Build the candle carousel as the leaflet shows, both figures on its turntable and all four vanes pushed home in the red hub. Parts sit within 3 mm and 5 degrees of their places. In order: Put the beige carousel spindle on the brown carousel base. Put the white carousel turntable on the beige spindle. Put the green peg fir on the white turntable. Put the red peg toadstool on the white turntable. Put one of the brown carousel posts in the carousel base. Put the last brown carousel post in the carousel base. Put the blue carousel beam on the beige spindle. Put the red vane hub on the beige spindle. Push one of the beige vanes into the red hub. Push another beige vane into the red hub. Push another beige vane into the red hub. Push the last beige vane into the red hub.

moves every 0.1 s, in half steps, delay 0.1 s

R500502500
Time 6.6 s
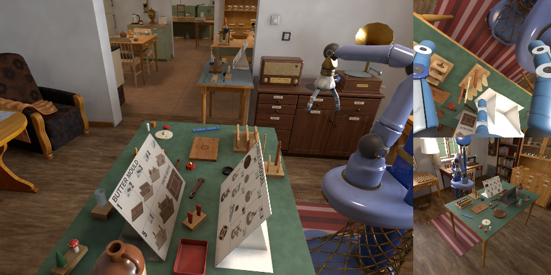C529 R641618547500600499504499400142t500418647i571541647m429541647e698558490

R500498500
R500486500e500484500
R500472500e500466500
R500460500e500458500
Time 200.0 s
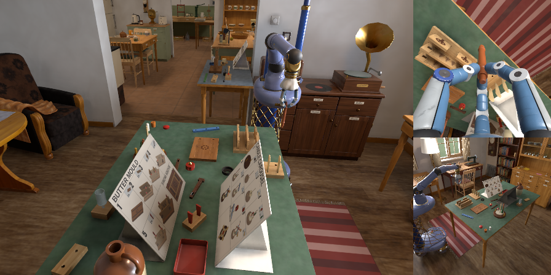C529 R607629573500600500513500401010t500487646i512507646m488507646e599561654

B502489501
B502484501
B503478501
B504473501
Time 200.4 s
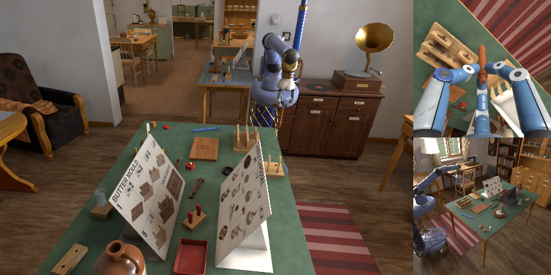C529 R601629573500600500513500401010t500487646i512507646m488507646e594561654

B505468501
B506463501
B506459502
B507454502
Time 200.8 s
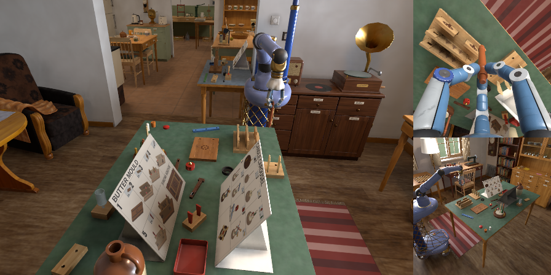C529 R587629573500600500513500401010t500487646i512507646m488507646e580561654

B507451502
B508447502
B509444502
B509441503
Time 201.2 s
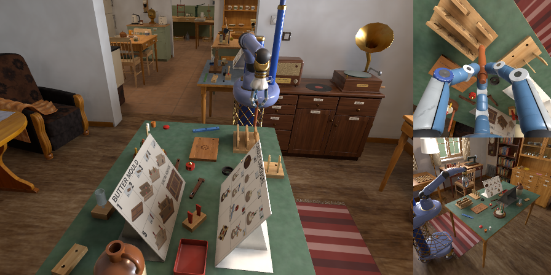C529 R565628573500600500514500401010t500487646i512507646m488507646e559561653

B509438503
Rt500509495i486494492m513492492 B509436502
B510435502
B510434503
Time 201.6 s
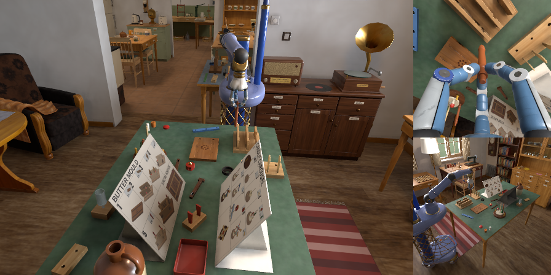C529 R538629572500600500515500401010t500487646i511507646m488506646e532561653

B510432503
B510432503
B510432503
B510433502
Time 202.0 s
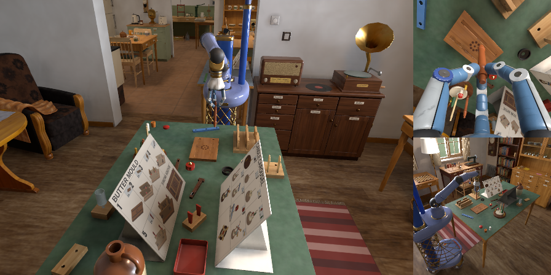C529 R509629571500600500515500401010t500487646i511507646m488506646e503561652

B510434502
B510435503
B510436503
B509439502
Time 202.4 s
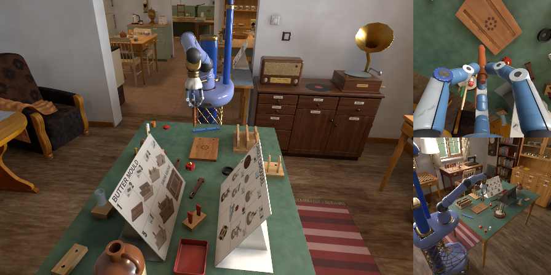C529 R484629570500600500516500401010t500487646i511507646m488506646e474561650

B508442502
B508444503
Ri487493493m514493493 B508447503
B508451502
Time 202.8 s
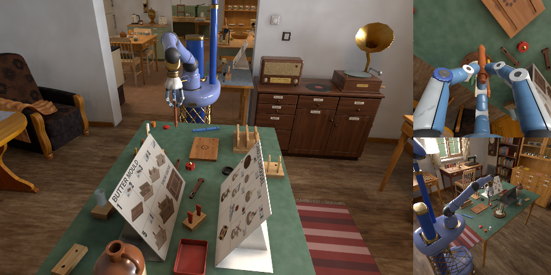C529 R456629569500600500517500401010t500487646i511507646m488506646e448561649

B507456501
B506460501
B505464502
B505468502
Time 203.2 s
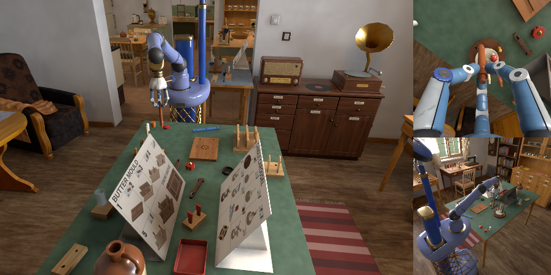C529 R438629568500600500518500402010t500487646i512507646m488506646e428561648

B504474501
B503479500
B502484500
B501490501
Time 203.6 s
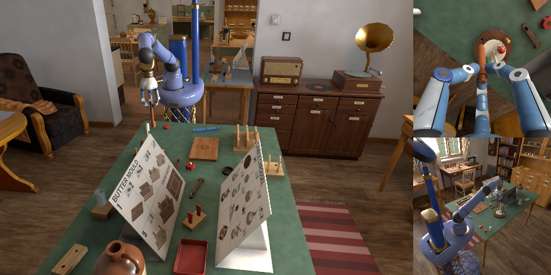C529 R427629567500600500518500402010t500487646i512507646m488506646e416561647

B501495501
hold
hold
hold
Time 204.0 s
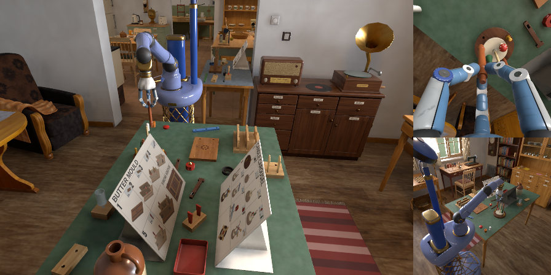C529 R426629567500600500518500402010t500487646i512507646m488506646e413561647

R500524500
R501554498
R501580494
R501592494498502499500
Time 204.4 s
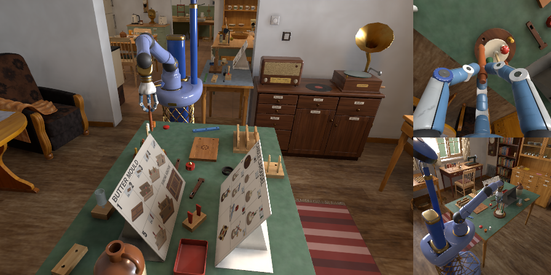C529 R426637567500600500518500402010t500487646i512507646m488506646e413562646

R502582496
R501558498497500501500
R500528500
R500508500
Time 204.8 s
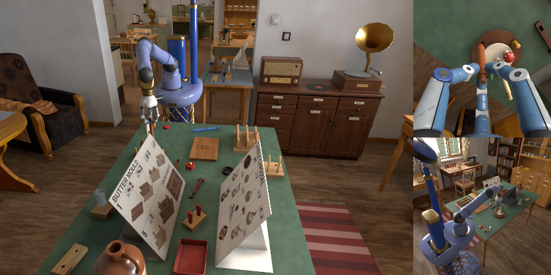C529 R426653566500600500517500402010t500487646i512507646m488506646e412568643

hold
R500498500
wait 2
R500498500
R499496502
hold
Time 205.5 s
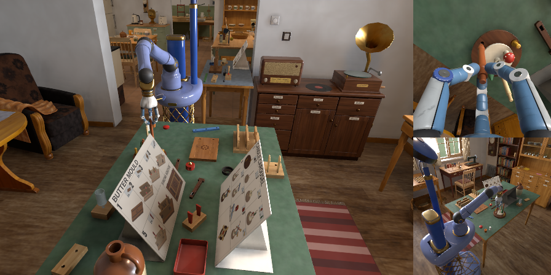C529 R426653566500600499517499402010t500487646i512507646m488506646e411568643

hold
hold
R500512500498500499500
R503524499497500501500
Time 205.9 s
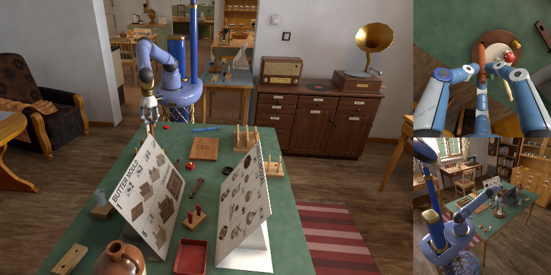C529 R426653566500600499517499402010t500487646i512507646m488506646e411567643

R503528499497500501500
R502524501496500500500
R499514502t499509496i487492492m514493491
hold
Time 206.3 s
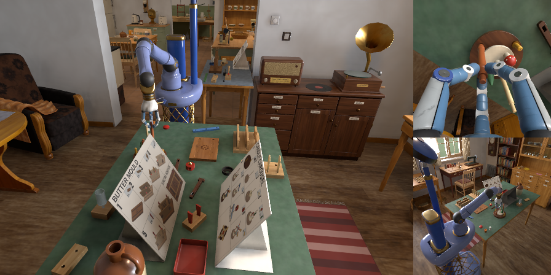C529 R426658566500600496517496402010t500487646i512507646m488506646e411568643

hold
hold
R499498497503500499500
R499500497505500498500
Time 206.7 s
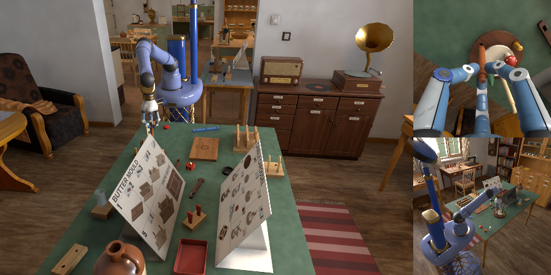C529 R426658566500600496517497402010t500487646i512506646m489506646e411568643

R499506497
R498508499e493512496
R500510500
R500512500i486494492m513493493
